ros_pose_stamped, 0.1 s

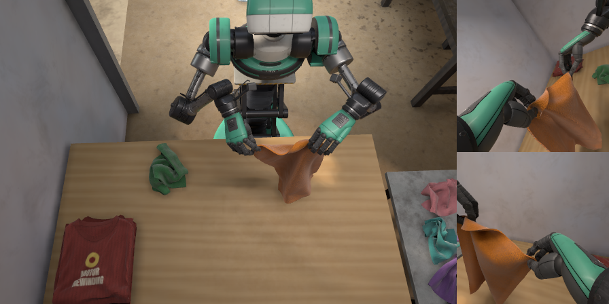R 519 -94 1189, 25 55 -79, 97 -10 24, 0, tips 16 46 122, 27 55 125, 3 53 124, -13 51 122, -28 53 109. L 543 87 1253, 23 -27 -93, -61 71 -35, 0, tips 15 -46 121, 21 -61 126, 4 -59 126, -13 -53 122, -27 -55 109. Base. Camera 963 -194 2176, -40 1 -92, 2 100 0
right_pose: {position: {x: 0.5192, y: -0.0937, z: 1.1892}, orientation: {x: -0.677, y: -0.662, z: -0.299, w: 0.116}}
right_gripper: {position: 0.0000}
right_thumb: {thumb_x: 0.0161, thumb_y: 0.0462, thumb_z: 0.1218}
right_index: {index_x: 0.0269, index_y: 0.0547, index_z: 0.1251}
right_middle: {middle_x: 0.0035, middle_y: 0.0535, middle_z: 0.1237}
right_ring: {ring_x: -0.0125, ring_y: 0.0508, ring_z: 0.1217}
right_little: {little_x: -0.0279, little_y: 0.0529, little_z: 0.1095}
left_pose: {position: {x: 0.5433, y: 0.0873, z: 1.2527}, orientation: {x: -0.340, y: 0.923, z: -0.169, w: 0.064}}
left_gripper: {position: 0.0000}
left_thumb: {thumb_x: 0.0153, thumb_y: -0.0461, thumb_z: 0.1213}
left_index: {index_x: 0.0212, index_y: -0.0611, index_z: 0.1259}
left_middle: {middle_x: 0.0036, middle_y: -0.0593, middle_z: 0.1258}
left_ring: {ring_x: -0.0128, ring_y: -0.0531, ring_z: 0.1216}
left_little: {little_x: -0.0273, little_y: -0.0549, little_z: 0.1091}
base: {forward: 0.0000, left: 0.0000, turn_left: 0.000}

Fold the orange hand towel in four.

right_pose: {position: {x: 0.5333, y: -0.0949, z: 1.2066}, orientation: {x: -0.687, y: -0.672, z: -0.269, w: 0.062}}
right_thumb: {thumb_x: 0.0192, thumb_y: 0.0693, thumb_z: 0.1089}
right_index: {index_x: 0.0201, index_y: 0.0386, index_z: 0.1183}
right_middle: {middle_x: 0.0044, middle_y: 0.0490, middle_z: 0.1212}
right_ring: {ring_x: -0.0125, ring_y: 0.0503, ring_z: 0.1218}
right_little: {little_x: -0.0278, little_y: 0.0525, little_z: 0.1094}
left_pose: {position: {x: 0.5517, y: 0.0939, z: 1.2424}, orientation: {x: -0.350, y: 0.920, z: -0.164, w: 0.065}}
left_thumb: {thumb_x: 0.0194, thumb_y: -0.0677, thumb_z: 0.1101}
left_index: {index_x: 0.0200, index_y: -0.0419, index_z: 0.1187}
left_middle: {middle_x: 0.0046, middle_y: -0.0491, middle_z: 0.1214}
left_ring: {ring_x: -0.0128, ring_y: -0.0530, ring_z: 0.1216}
left_little: {little_x: -0.0272, little_y: -0.0549, little_z: 0.1091}
base: {forward: 0.0000, left: -0.0002, turn_left: 0.000}
